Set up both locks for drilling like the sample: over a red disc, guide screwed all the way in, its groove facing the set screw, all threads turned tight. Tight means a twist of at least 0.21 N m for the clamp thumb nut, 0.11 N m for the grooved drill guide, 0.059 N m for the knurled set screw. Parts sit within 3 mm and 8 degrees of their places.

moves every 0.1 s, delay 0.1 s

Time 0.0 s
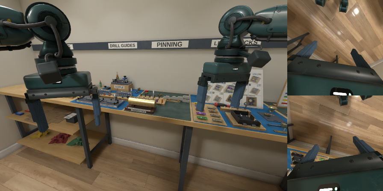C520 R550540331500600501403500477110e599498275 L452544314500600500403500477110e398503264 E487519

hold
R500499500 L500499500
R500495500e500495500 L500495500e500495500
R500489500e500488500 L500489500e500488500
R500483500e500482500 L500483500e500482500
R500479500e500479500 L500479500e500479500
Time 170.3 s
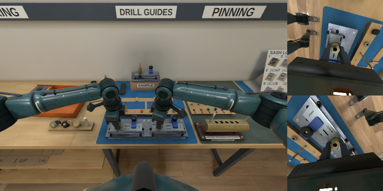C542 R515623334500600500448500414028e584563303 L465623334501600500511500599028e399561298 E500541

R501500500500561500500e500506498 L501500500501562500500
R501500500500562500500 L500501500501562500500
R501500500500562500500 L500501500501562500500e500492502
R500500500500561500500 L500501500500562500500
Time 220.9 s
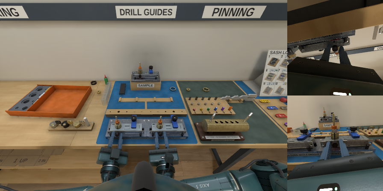C542 R516626326499500600596471501027e587601274 L465627325500499600405468499027e396604256 E500541

R500500500501500438500e494491517 L500501500500500438500e501503491
R499500500500500438500 L500500499500500438500
R500500501500500447482 L500500500500500447482
R500500500500500488500 L500500500500500488500e499500499
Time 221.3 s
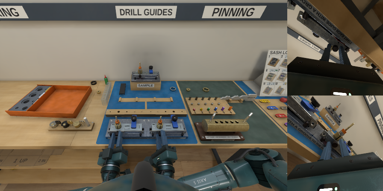C542 R516626326499500600538408500027e585597280 L465627325499500600415553500027e396605252 E500541

R500500500500500532500 L500499500500500532500
R500499500500500557500e506508486 L500499500500500557500
R500499500499500562500 L500499500500500561500
R500499500499500562500 L500499500500500562500e498495512
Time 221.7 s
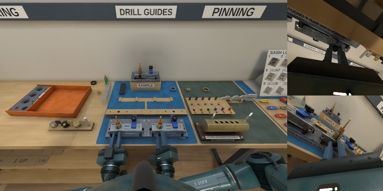C542 R516626326499500600574433501016e585599278 L465627325499500600401512499016e396605252 E500541

R500499500500501562500 L500499500500500562500
R500499500500501562500e503508486 L500499500500500562500
R500499500500501562500 L500499500501500561500
R500499500500501561500 L500499500501500562500e499495512
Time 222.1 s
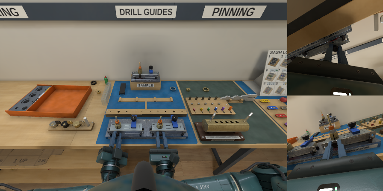C542 R516626326499500600599515501016e587602272 L465627325499500600428431499016e396603257 E500541

R500499500500500561500e502506487 L500499500500500562500
R500499500500500562500 L500499500500500562500
R501499500500501562500e501505487 L500499500501500562500
R501500500499501562500 L500499500501500562500
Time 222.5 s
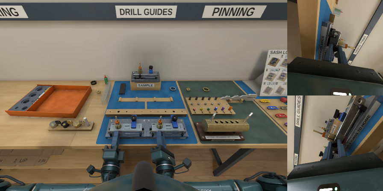C542 R516626326499500600551586501016e588605266 L465627325499500600508400500016e396601261 E500541

R501500500499501562500 L500499500500500562500e501494513
R500500500499501562500e500505489 L500499500500500562500
R500500500499501562500 L500500500501500562500
R500500500499501561500 L500500500501501561500
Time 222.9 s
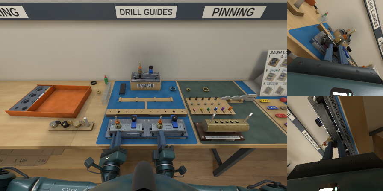C542 R516626326499500600465594500016e588607261 L465627325499500600583444501016e396599266 E500541

R501500500499501561500e499505489 L500500500500501561500e502493513
R501500500499501562500 L500500500500500562500
R501500500500500562500e499504491 L500500500500500562500
R500500500500501562500 L500500500500500561500e504492515
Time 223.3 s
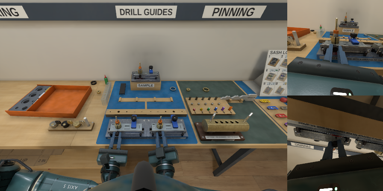C542 R516626326499500600405532499016e588609256 L465627326499500600596529501016e397597271 E500541

R500500500499501561500 L500500500500500561500
R500500500499500562500 L500500500500500562500
R500500500500500558500e499503491 L500500500500500558500e505492514
R500500500500501537500 L500500500500500537500
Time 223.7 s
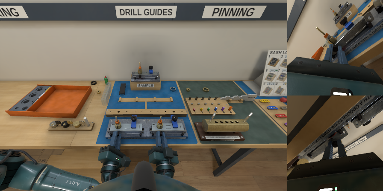C542 R516626327499500600415447499016e587611251 L465627326499500600539592500016e399594277 E500541

R500500500500500515500 L500500500500501515500
hold
hold
R500500500500500475510 L500500500500500475510
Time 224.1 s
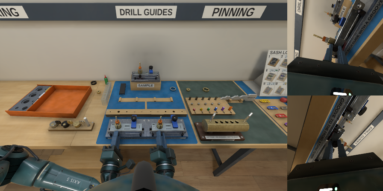C542 R516626327499500600429429499016e587612250 L465627326500500600517599500016e400592279 E500541

R500500500500500450500e502497509 L500500500500500450500
R500500500500500439500 L500500500500500439500
R501500500500500439500e503496512 L500500500500500439500e496507487
R501500500500499438500 L500499500500500438500
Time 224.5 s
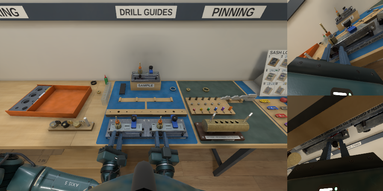C542 R516626327499500600401488499026e587611252 L465627326500500600575567500026e398595275 E500541

R500500500500499438500 L500499500500500438500
R500500500501500438500e501496512 L500500500500500438500e497506487
R500500500501500438500 L500500500500500439500
R500500500500500438500 L500500500500500438500e498505489
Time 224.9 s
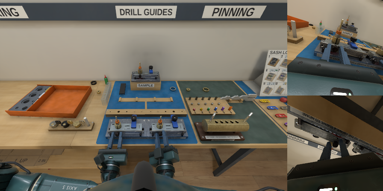C542 R516626327499500600428570499026e588609257 L465627326500500600599484500026e396597269 E500541

R500500500500499438500 L500500500500500438500
R500500500500499439500e501494514 L500500500500500438500
R500500500501500439500 L500500500500500439500
R499500500501500439500 L500500500500500439500e499504490
